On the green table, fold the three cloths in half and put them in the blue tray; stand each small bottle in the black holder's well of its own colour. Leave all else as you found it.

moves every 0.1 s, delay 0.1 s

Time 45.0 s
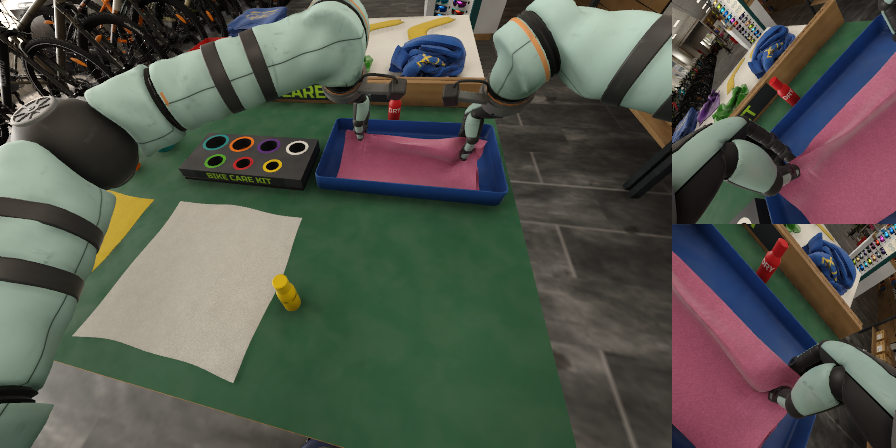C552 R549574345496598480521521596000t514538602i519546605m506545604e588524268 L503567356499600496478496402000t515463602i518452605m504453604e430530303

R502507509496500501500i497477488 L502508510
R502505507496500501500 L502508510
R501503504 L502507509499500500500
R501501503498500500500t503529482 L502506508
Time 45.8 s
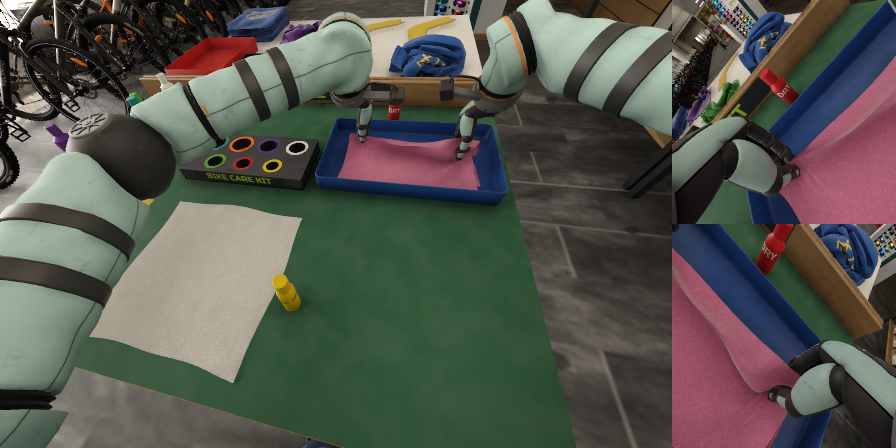C552 R551579351494595470520530593000t515538603i519545605m507545604e579528273 L505575365498600493478493403000t515463602i518452605m504453604e437535304

R501500502499500501500 L502506508
R500500501498500501500 L502505507500500500500
R500500501 L501504505
L500502504500500500500
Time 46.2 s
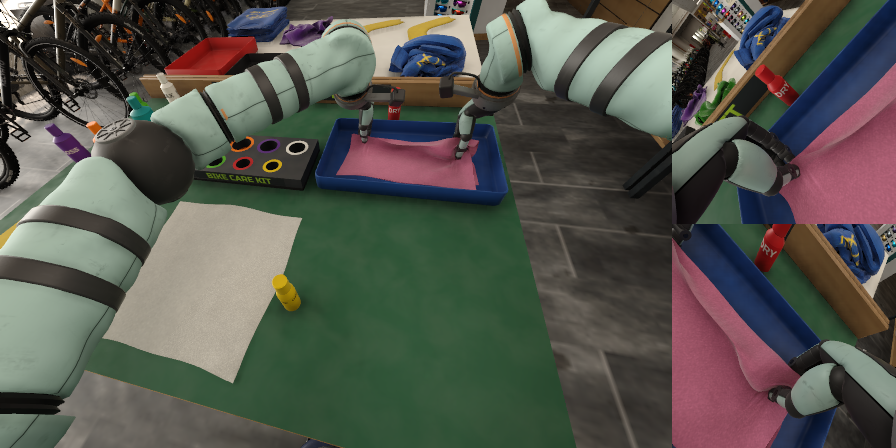C552 R551580352493594467520533592000t515538602i519545605m507545604e576529274 L506578369498600492478492403000t515463602i518452605m504453604e442537304

R500499499 L500501502
hold
hold
R500498498499500500500 Lm500510495
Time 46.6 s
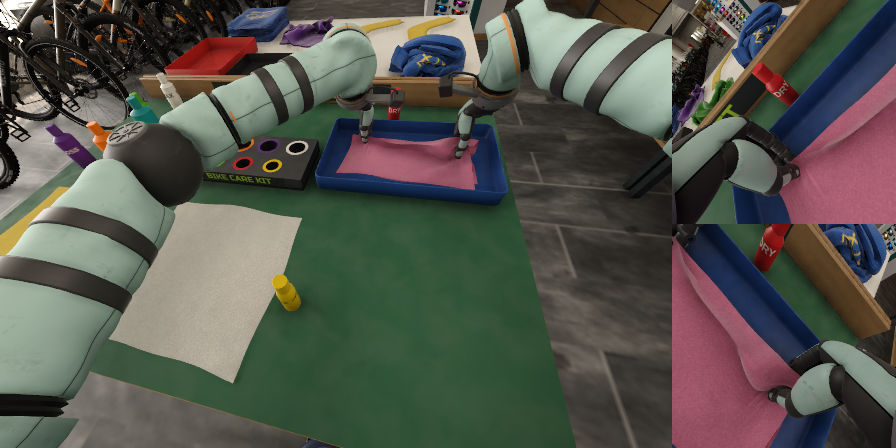C552 R551580353493594467520534592000t515538602i519545605m507545604e575529275 L506580371498600492478492403000t515463602i518452605m504453604e443538304

hold
hold
hold
Lt503471482
R500498497
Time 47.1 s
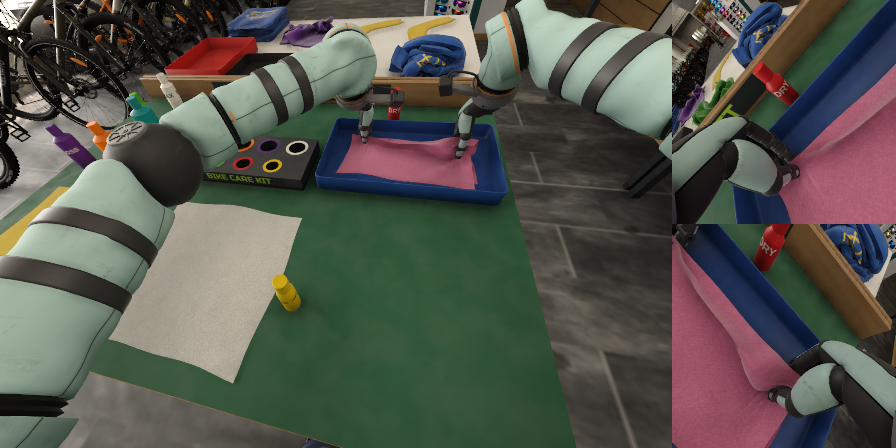C552 R551580353493594466520535592000t515538602i519545605m507545604e574529275 L506580371498600492478492403000t514463602i518452605m503453604e443538304

hold
R500498497 Li498525487
hold
hold
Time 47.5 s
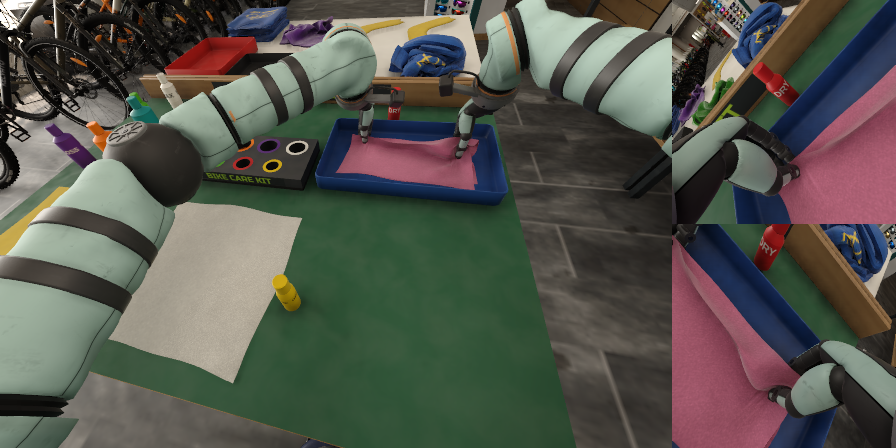C552 R551580353493594466520535592000t515538602i519545605m507545604e574529275 L506580371498600492478492403000t514463602i518452605m503453604e443538304

R500499498501500500500m497490494 L500498499t503473485i498523489m501509496
R500498499t501521489i498483492m497492496 Lt502477487i498520490m501507496
R500498500502500500500t499505498i499495497m498499499 L500498500t501483492i499516493m501505497
R500498501503500499500t499494502i500502500m499504501 L500498500t499496498i499506497m501501499
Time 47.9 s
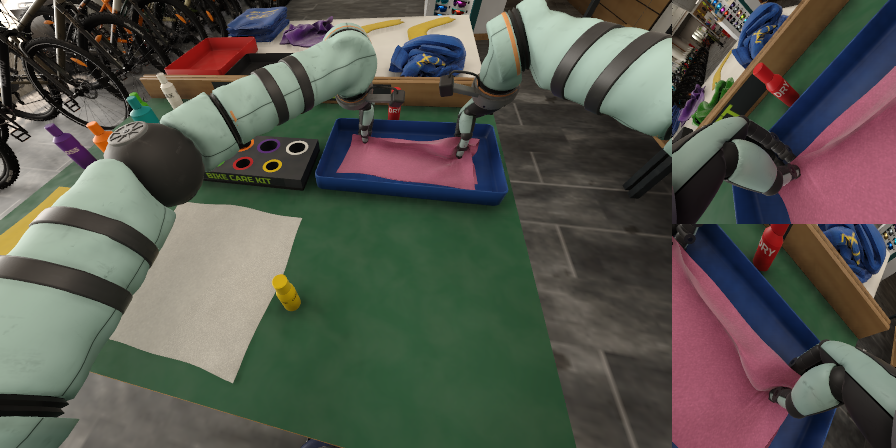C552 R551580353493594467520533592000t513538603i517546605m504544604e575529275 L506580371498600492478492403000t515464603i519452606m503453605e444538304

R501498501503500499500t499487502i501508500m500510501 L500498500501500500500t497508502i498497500m500496501
R501498501503500499500t499490502i500503500m500506501 L500498500t497508502i498498500m500498501
R501498501t500489501i500507500m500507500 L500498500501500500500t497512502i498493500m500494500
R500498501502500500500t500497500i500502500m500502500 L500497500t499505501i499497500m500498500
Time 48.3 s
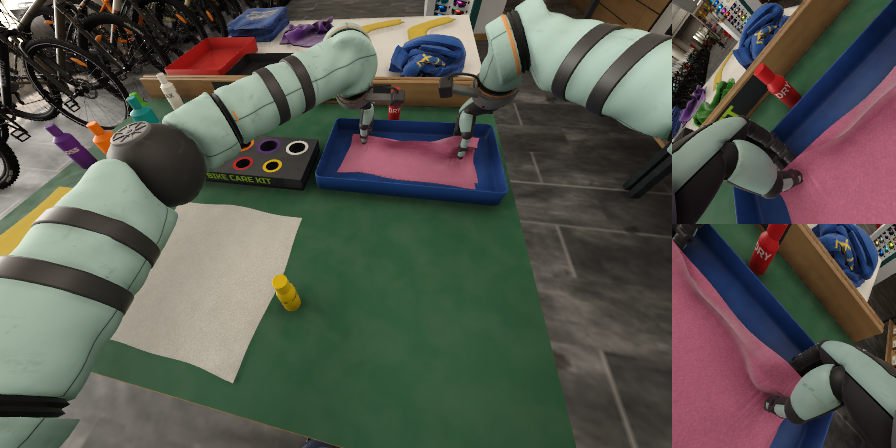C552 R552580355494596471521529593011t512528605i518551605m504552605e575529274 L506580372498600493478493403008t513470604i518450605m504450605e444538304

R500498501503500500500t500494500i500506500m500506500 L500497501501500500500t500506500i500495500m500495500
R501498500503500499500t500499500i500502500m500502500 L500498500502500499500t500501500i501499500m500498500
R501497501504500499500t500494500i500506500m500506500 L501498500t500505500i501495500m500495500
R501496503505500499500t500498500i500502500m500501500 L500497500501500500500t500502500i500498500m500498500
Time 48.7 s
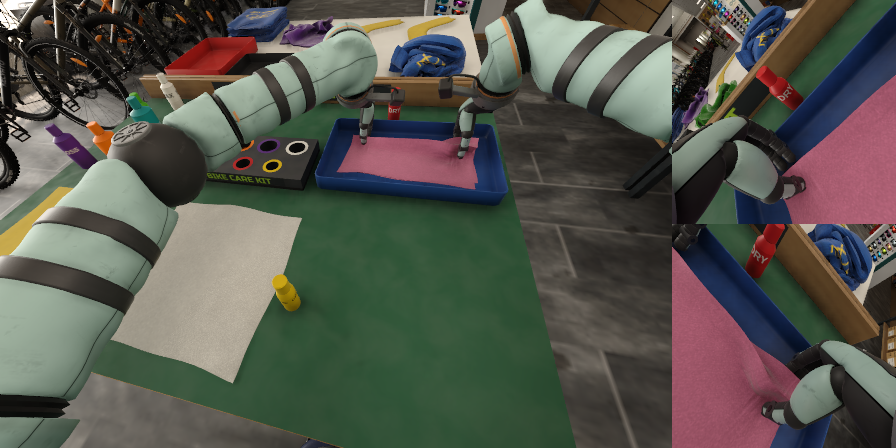C552 R552579356495597475521526594021t513523605i518556605m504557605e576529274 L506579373499600495478495403018t512476605i518446605m504446605e445538304

R501496504507500499500t500493500i500506500m500506500 L500496501502500500500t500504500i500496500m500495500
R501495506509500498500t500498500i500501500m500501500 L500495501503500499500t500501500i500499500
R502494507510500498500t500495500i500505500m500505500 L500494500503500499500t500503500i500497500m500494500
R502493507510500498500 L500493500503500500500
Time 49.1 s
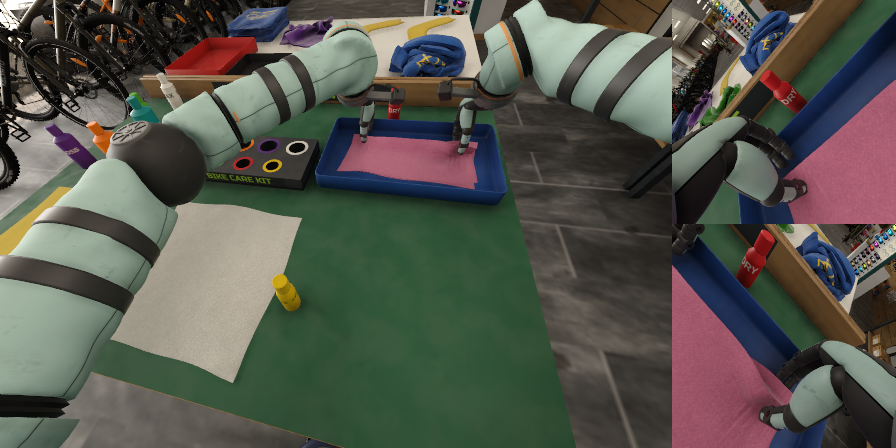C552 R553578359497599486521514597030t512518605i518561605m504561605e578529273 L507578374500600498478498402025t512479605i518442605m504442605e444538304

R502492506509500498500 L500491501503500500500m500496500
R501490506508500498500 L500488501502500499500t501502500i500498500m500496501
R501487506508500498500 L499486500502500499500m500498501
R501484504508500499500t500499500 L499484499502500499500t500503500i500498500m500499500
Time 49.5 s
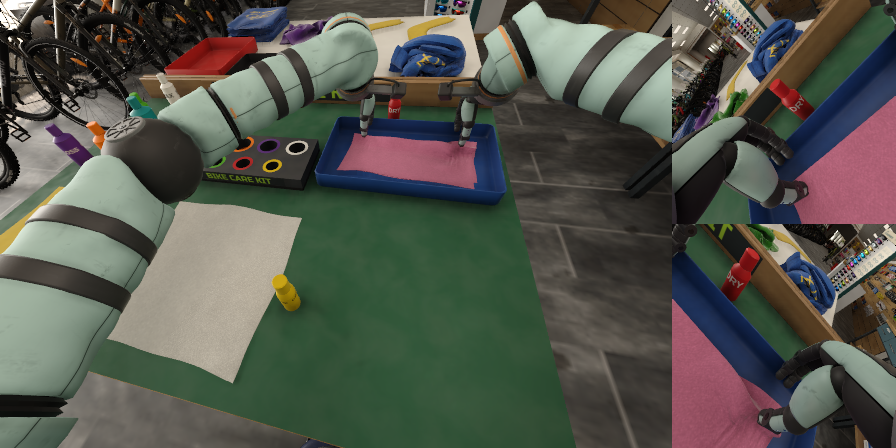C552 R553575363500600499521501598036t512515605i518564605m504564605e581529272 L507574375500600501478501402031t513481605i518440605m503437605e444536304

R500479499505500499500 L499480496502500500500i500498500
R499475494502500499500t500499500i500501500m500501500 L499476492t500503500i500498500
R498473490 L498474489t500503500i500497500m500499500
R498474489501500500500 L497475489
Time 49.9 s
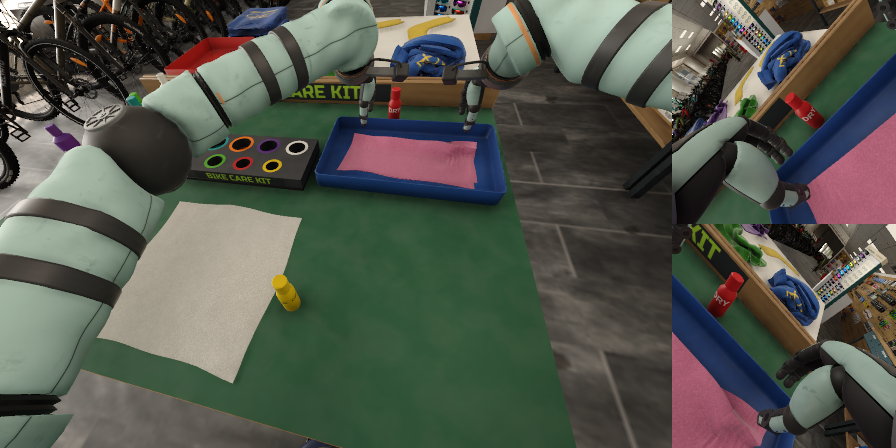C552 R554566363502600506521494598038t512514605i518565605m504565605e582525271 L507566374500600504478504402035t513484605i518437605m503437605e442533303

R498479491501500500500 L498479491t500502500i500498500m500498500
R499485493 L498485493
R499492496 L499492496
hold
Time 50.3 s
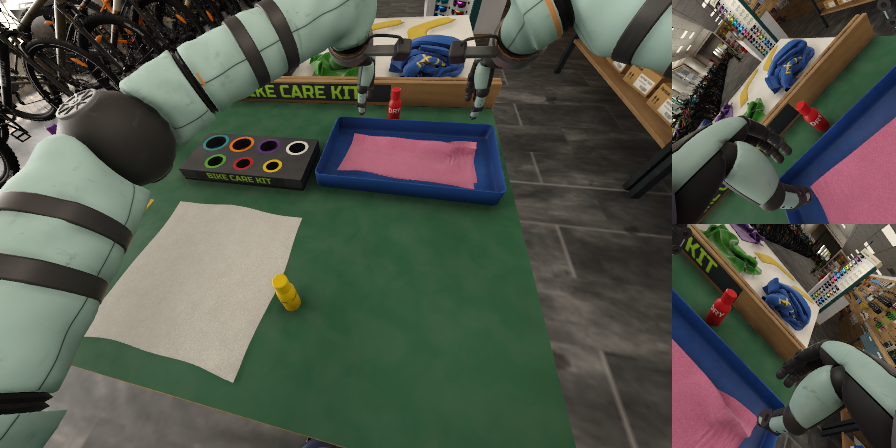C552 R553558360502600507521493597038t512514605i518565605m504565605e584520269 L506558371500600504478504402039t512486605i518435605m503435605e440529303

hold
hold
hold
B499506500
B496516500
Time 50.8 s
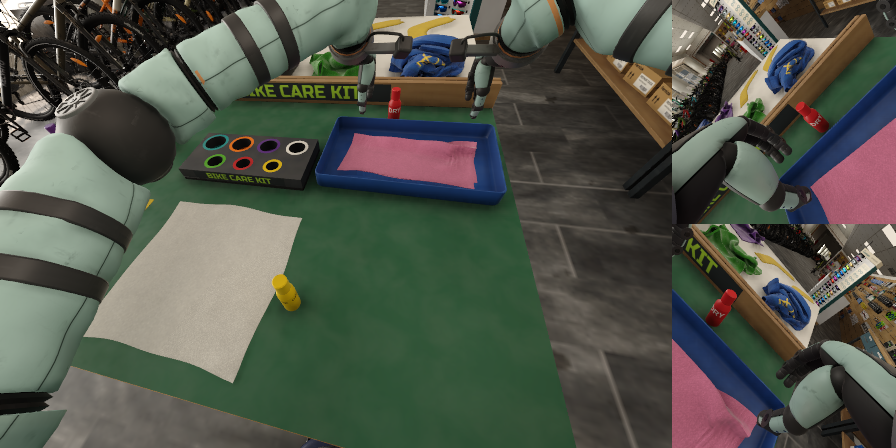C552 R553558360501600506521494597038t512514605i518565605m504565605e584519269 L506558371500600504478503402039t512486605i518435605m503434605e440528303

B492527500
R494496498 B489537500
B487546500
B486554499
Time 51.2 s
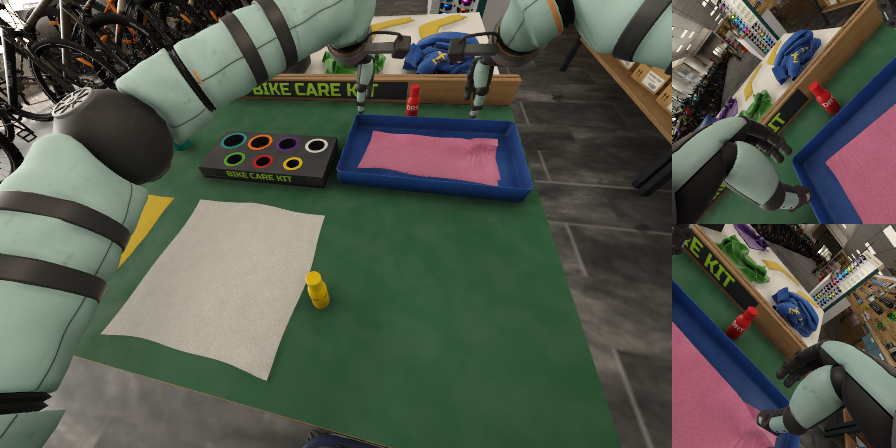C552 R552558360501600506521494597038t512514605i518565605m504565605e586519269 L505558371500600504478504402039t512486605i518435605m503434605e442528303

B485559499
B483561500
B482562500
R500497498501500500500 B483562500
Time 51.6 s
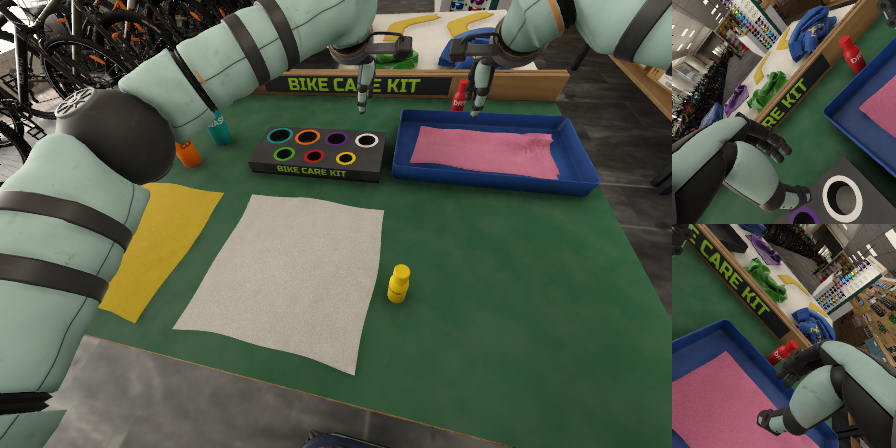C553 R553558360502600506521494598038t512514605i518565605m504565605e588519269 L506558371500600503478503402039t512486605i518435605m503434605e444528303

R500498498 B484559500
B486553500
B488546500
B490537500
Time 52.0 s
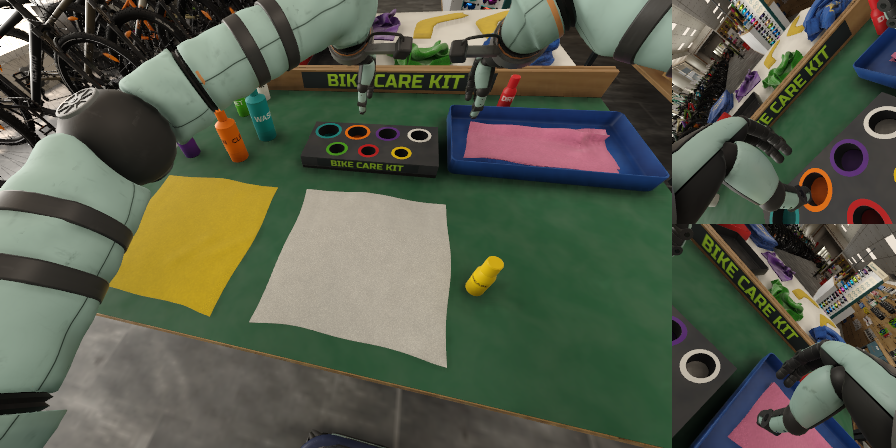C552 R553558360502600507521493597038t512514605i518565605m504565605e588520269 L506558371501600504478504402039t512486605i518435605m503434605e444529303

B492527500
B495516500
hold
hold
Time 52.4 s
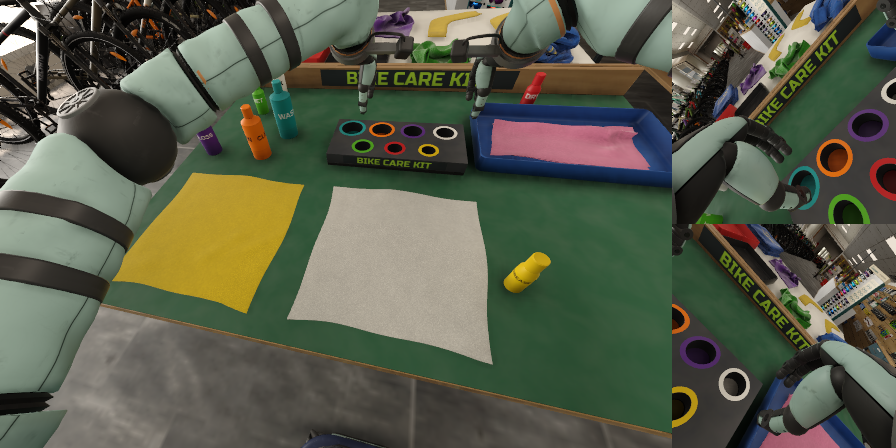C552 R554558360502600507521493597038t512514605i518565605m504565605e587520269 L507558371501600504478504402039t512486605i518435605m503434605e442529303

hold
hold
hold
hold
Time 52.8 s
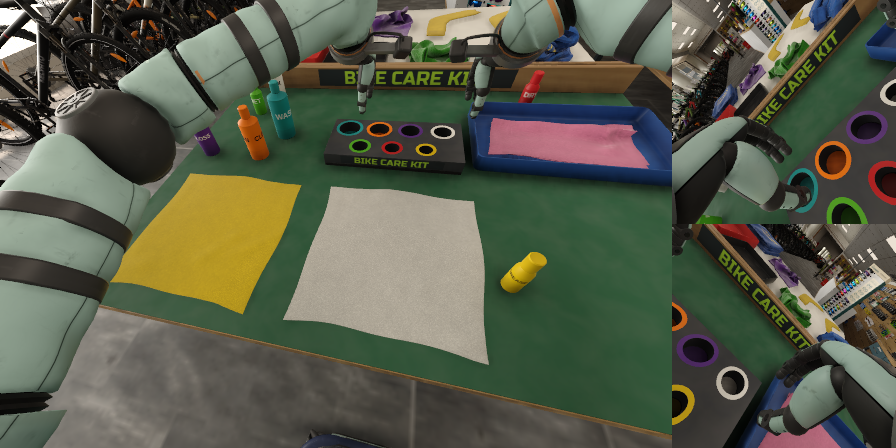C552 R553558360501600507521493597038t512514605i518565605m504565605e585519269 L506558371500600503478503402039t512486605i518435605m503434605e440528303

hold
hold
R499499494t500498500i500501500m500501500 L499499494t500501500i500499500m500499500
R497499489t500497500i500502500m500502500 L496499489t500502500i500498500m500498500
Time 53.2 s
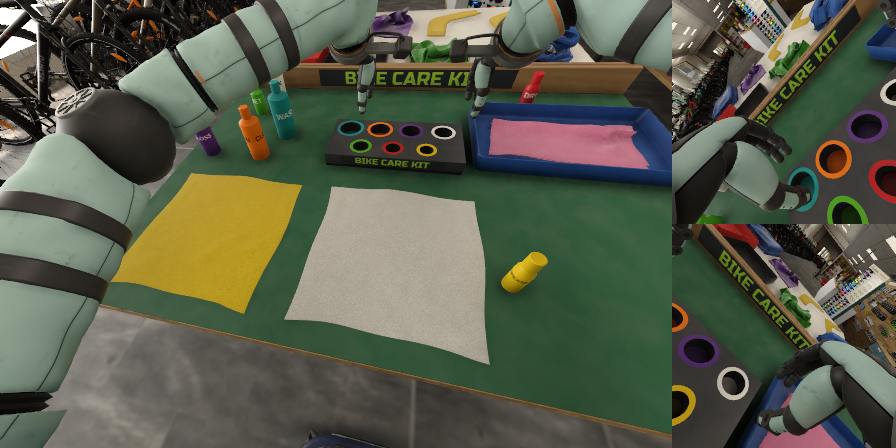C552 R553558360501600507521493597038t512514605i518565605m504565605e585519269 L506558371500600504478503402039t512486605i518435605m503434605e440528303

R494500481499500500500t501496500i500503500m500503500 L493500481t500503500i500497500m500497500
R492501473t501498500 L491501473499500500500m500498500
R491502466499500500500t500495500i500505500m500505500 L490503466t500505500i500495500m500496500
R490503461498500501500t500498500i500502500m500502500 L489503462t500502500i500498500m500498500
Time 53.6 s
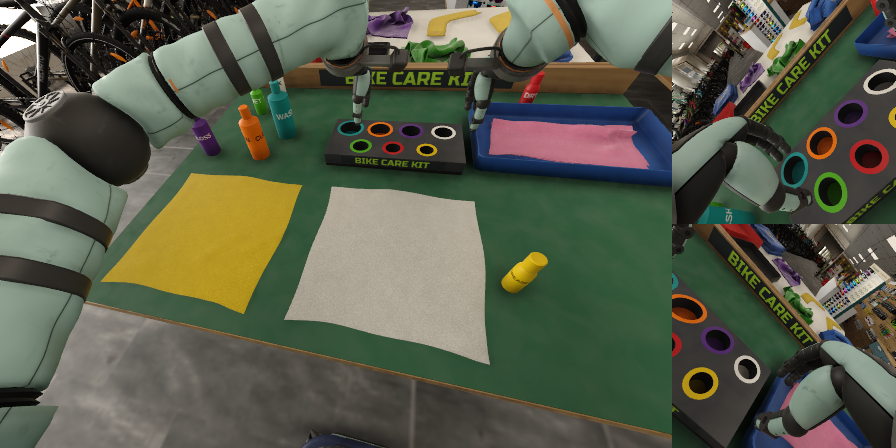C552 R550559351502600506521493597044t513511605i518568605m504568605e589518266 L503559362500600504478504402045t512489605i518432605m503432605e433528303

R489503460t500494500i500506500m500506500 L488503461t500507500i500494500m500494500
R488503460498500500500t500498500i500502500m500502500 L487504460498500500500t501503500i500498500m500498500
R488503460497500500500t500493500i500507500m500507500 L487504460t501507500i500493500m500493500
R489503460t500497500i500502500m500503500 L488503460498500501500t500503500i500497500m500497500
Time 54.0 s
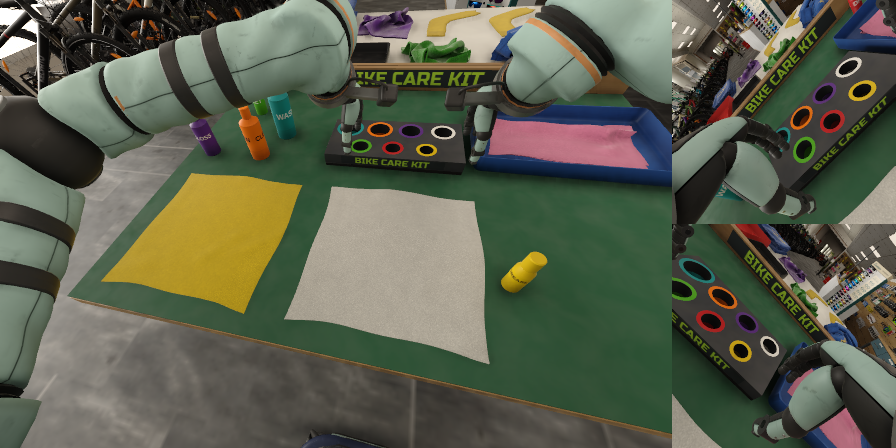C552 R545562334501600505521495598054t513506605i518573605m503573605e596515260 L498562345501600503478503402055t513494605i518427605m503427605e421527301

R489503460497500500500t500492500i500507500m500507500 L489503460t500508500i500493500m500492500
R489504460t500497500i499503500m500503500 L489503461498499501500t500504500i500497500m500497500
R489505461498500501500t500492500i499508500m500508500 L488505462t500507500i500493500m500493500
R490506463498500501500 L489506464498500500500
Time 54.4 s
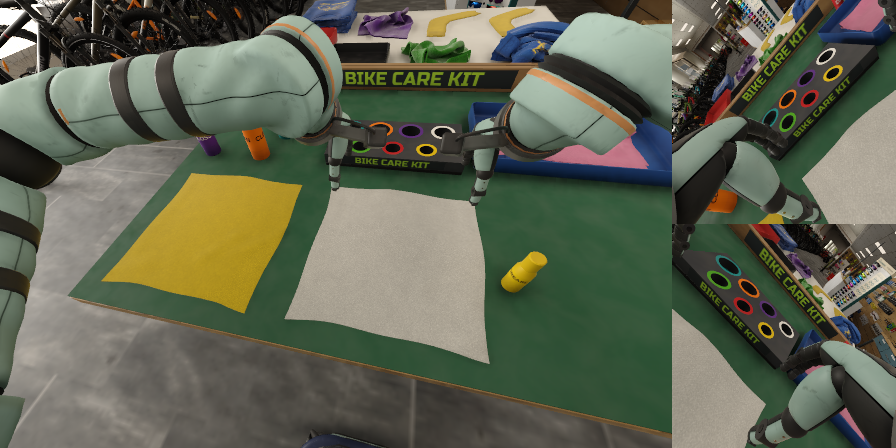C552 R541564317501600502521498598067t512499605i518579606m503579606e600512256 L493564328500600502479502402068t513501605i518421606m503421605e414525298

R491508467 L492508467
R493510471 L493510470
R494513473 L494512473
R495515475 L495514476
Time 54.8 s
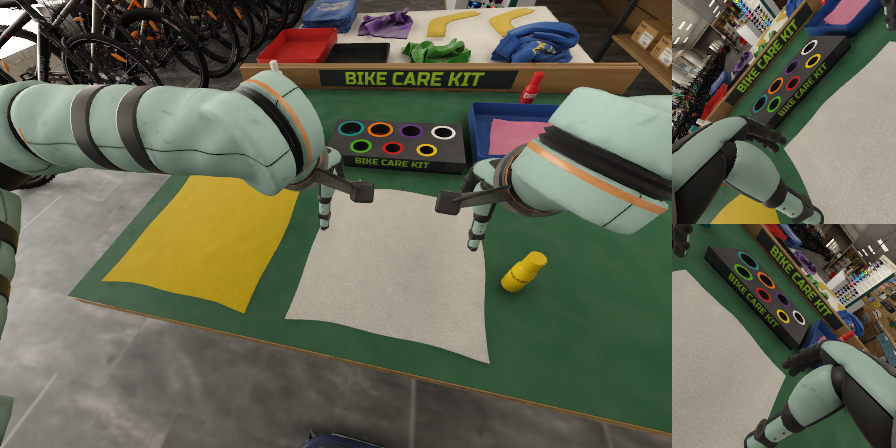C552 R537568303500600501521499598078t512494605i517585605m503585606e602512254 L489568315500600501479501402077t513506605i518416606m503416605e409523296

R496517483499500500500 L497517482
R497518490 L498518490
R499518495 L499518495
R500517498 L500517498
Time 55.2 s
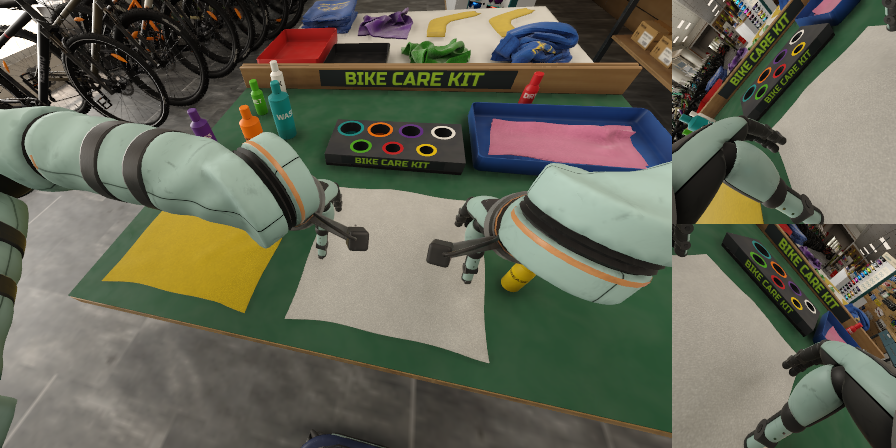C552 R536577297500600500521500598078t512494605i517585606m503585606e602514255 L488576309500600500479500402077t513505605i518416606m503416605e409525297

R500512500 L500512499
R500507499 L500507499
R500504499 L500504499
R500503499 L500503499
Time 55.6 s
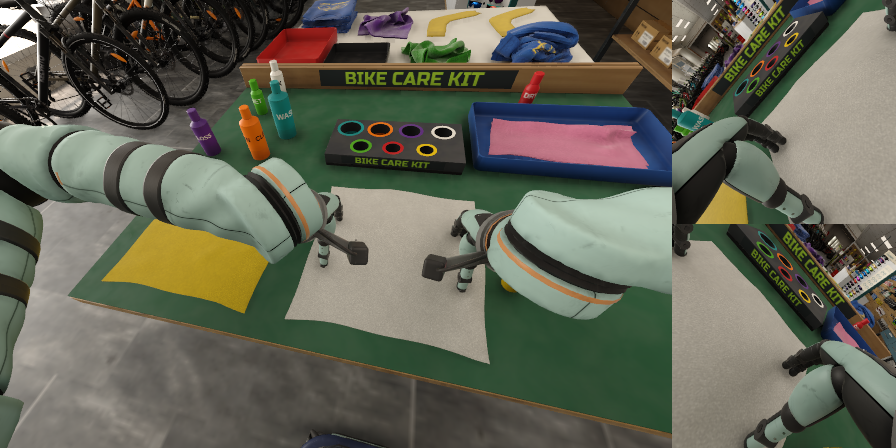C552 R536582297500600500521500598078t512494605i517585606m503585605e601517257 L488582308500600500479500402077t513505605i518416606m503416605e409529298

R500503499 L500502499
Rm500499500 L500503499
hold
hold
Rt500502500i500499500 Lm500501500
